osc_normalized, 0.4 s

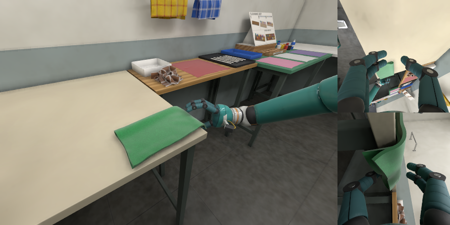R 472 -324 775, 52 86 0, 0 0 100, 56, tips 0 -36 145, 12 36 146, -12 36 146. L 457 138 925, 32 -39 -86, 94 2 34, 30, tips 0 24 146, 12 -23 147, -12 -23 147. Base. Head -33 34. Camera 182 -48 1062, 69 -45 -56, -55 -84 0

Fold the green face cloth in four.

[-0.013, -0.033, 0.038, 0.000, 0.000, 0.000, 0.33, 0.000, 0.008, 0.000, 0.000, -0.014, 0.002, 0.000, -0.014, 0.002, 0.000, 0.000, 0.000, 0.000, 0.000, 0.000, 0.52, 0.000, 0.000, 0.000, 0.000, 0.000, 0.000, 0.000, 0.000, 0.000, 0.000, 0.000, 0.000, 0.000, 0.000]
